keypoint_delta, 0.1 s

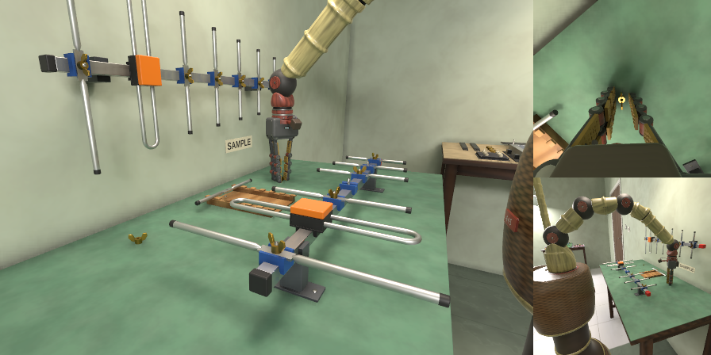R 46 226 890, 0 100 0, 88 0 48, 24. Base. Camera 246, 0 26 97, 100 0 0

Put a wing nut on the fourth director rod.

R500501500515500508485500492 B500500500
